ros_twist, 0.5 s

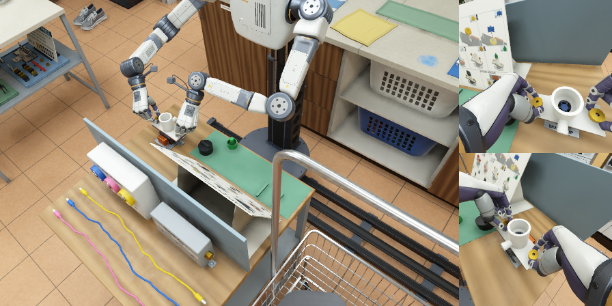R 562 -174 80, -21 36 -91, 86 51 0, 9, tips 13 30 124, 15 64 125, 7 44 68, -10 40 60, -21 39 54. L 560 -50 82, 23 -34 -91, -83 -56 0, 9, tips 15 -29 124, 15 -63 125, 7 -44 67, -10 -40 60, -21 -41 54. Base. Camera 1074 786 1146, -41 -45 -79, -65 75 -8

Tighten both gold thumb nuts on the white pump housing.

right_twist: {linear: {x: -0.003, y: -0.003, z: 0.002}, angular: {x: 0.02, y: -0.01, z: -1.66}}
right_gripper: {position: 0.000}
right_thumb: {thumb_x: 0.001, thumb_y: -0.002, thumb_z: 0.001}
right_index: {index_x: 0.000, index_y: 0.000, index_z: 0.000}
right_middle: {middle_x: 0.000, middle_y: 0.001, middle_z: -0.008}
right_ring: {ring_x: 0.000, ring_y: 0.002, ring_z: -0.005}
right_little: {little_x: -0.001, little_y: 0.002, little_z: -0.004}
left_twist: {linear: {x: -0.001, y: -0.001, z: -0.002}, angular: {x: -0.01, y: 0.01, z: -1.67}}
left_gripper: {position: 0.000}
left_thumb: {thumb_x: 0.000, thumb_y: 0.000, thumb_z: 0.000}
left_index: {index_x: 0.000, index_y: 0.000, index_z: 0.000}
left_middle: {middle_x: 0.000, middle_y: -0.002, middle_z: -0.006}
left_ring: {ring_x: 0.000, ring_y: -0.003, ring_z: -0.005}
left_little: {little_x: -0.001, little_y: -0.002, little_z: -0.007}
cmd_vel: {linear: {x: 0.000, y: 0.000}, angular: {z: 0.000}}
